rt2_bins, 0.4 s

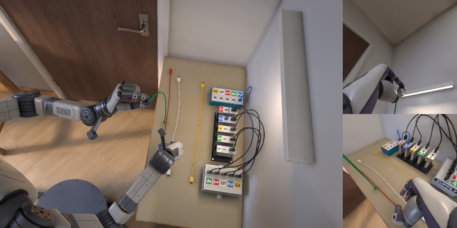R 555 -317 901, 13 56 -82, 74 -60 -30, 16, tips 17 25 106, 17 68 108, 6 44 74, -10 40 66, -22 39 59. L 535 -245 1277, 51 -86 7, -22 -21 -95, 0, tips 16 -37 124, 16 -56 126, 7 -45 62, -10 -44 56, -22 -42 51. Base. Camera 263 -493 2000, 35 20 -91, 57 -82 4

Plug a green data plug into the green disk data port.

0 128 128 128 128 128 128 213 128 128 128 128 128 128 128 128 128 128 128 128 128 128 128 128 128 128 128 128 128 255 128 128 128 128 128 128 128 128 128 128 128 128 128 128 128 128 128 128
